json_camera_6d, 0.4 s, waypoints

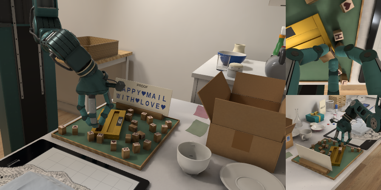R -143 81 716, 1 96 28, -81 17 -56, 15, tips 0 -18 152, 11 6 150, -15 9 152. Base. Camera 399, 8 -94 -35
{"arm": {"position": [-0.143, 0.081, 0.716], "rotation": [0.587, 0.220, -0.779, -0.809, 0.172, -0.561], "gripper": 0.015, "thumb": [0.000, -0.018, 0.152], "index": [0.011, 0.006, 0.150], "middle": [-0.015, 0.009, 0.152]}, "base": [0.000, 0.000, 0.000]}

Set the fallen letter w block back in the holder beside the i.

{"arm": {"position": [-0.164, 0.065, 0.743], "rotation": [0.783, -0.341, -0.520, -0.407, 0.353, -0.843], "gripper": 0.001, "thumb": [0.000, -0.013, 0.150], "index": [0.010, 0.005, 0.150], "middle": [-0.009, 0.005, 0.149]}, "base": [0.000, 0.000, 0.000]}
